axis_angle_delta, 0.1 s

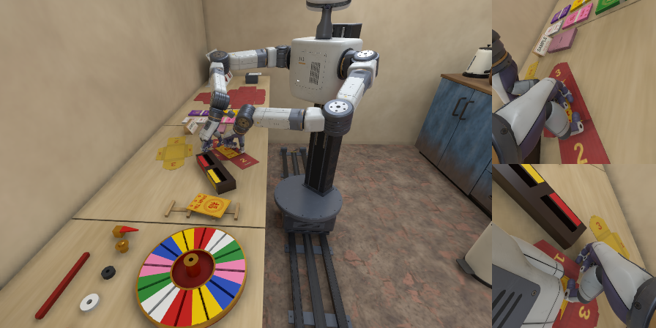R 610 -123 10, -20 0 -98, 98 -3 -20, 22, tips 17 22 106, 16 74 108, 6 44 74, -10 40 66, -21 39 59. L 537 -47 5, 1 4 -100, 3 100 4, 12, tips 17 -27 106, 17 -66 107, 6 -43 74, -10 -40 66, -22 -39 60. Base. Camera 1077 698 525, -52 -66 -54, -77 64 -4

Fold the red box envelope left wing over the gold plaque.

right position: -0.5 0.0 0.7; rotation: 0.12 0.97 -0.20 0.3; gripper: 2.1; thumb: 0.0 0.0 0.0; index: 0.0 -0.3 -0.1; middle: 0.0 0.0 0.0; ring: 0.0 0.0 0.0; little: -0.1 0.0 0.0
left position: -0.1 0.2 -1.4; rotation: 0.98 0.17 -0.07 1.6; gripper: 1.8; thumb: 0.0 0.0 0.0; index: -0.2 -1.2 0.7; middle: 0.0 0.0 0.0; ring: 0.0 0.0 -0.1; little: 0.0 0.0 0.0
base: 0.0 0.0 0.0
